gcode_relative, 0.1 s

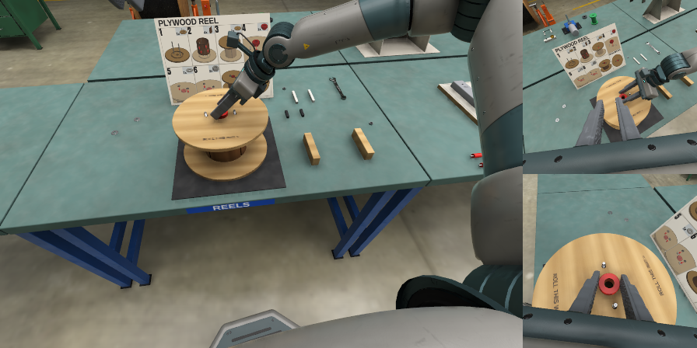R 703 -49 1028, 33 57 -75, 86 -51 0, 41. L 609 69 1327, 56 -34 -76, -50 -86 1, 24. Base. Camera 129 -19 1448, 59 -16 -79, -26 -97 0

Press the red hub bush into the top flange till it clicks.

T1 G91 G1 X0.1 Y-0.1 Z-2.0 A0.0 B0.0 C0.0 S30.8
